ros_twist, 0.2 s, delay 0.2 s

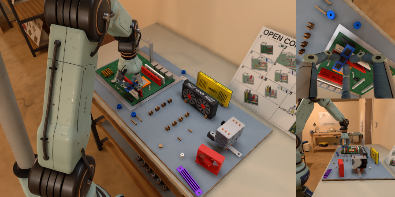R 351 272 75, 0 0 -100, -7 100 0, 23, tips 0 -24 133, 16 10 131, -13 9 132. Base. Camera -29 -344 726, 42 56 -71, 78 -63 -4

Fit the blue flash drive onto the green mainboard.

twist: {linear: {x: 0.090, y: 0.215, z: -0.017}, angular: {x: 0.03, y: 0.01, z: -0.12}}
gripper: {position: 0.008}
thumb: {thumb_x: 0.000, thumb_y: 0.000, thumb_z: 0.000}
index: {index_x: 0.000, index_y: 0.000, index_z: 0.000}
middle: {middle_x: 0.000, middle_y: 0.000, middle_z: 0.000}
cmd_vel: {linear: {x: 0.000, y: 0.000}, angular: {z: 0.00}}
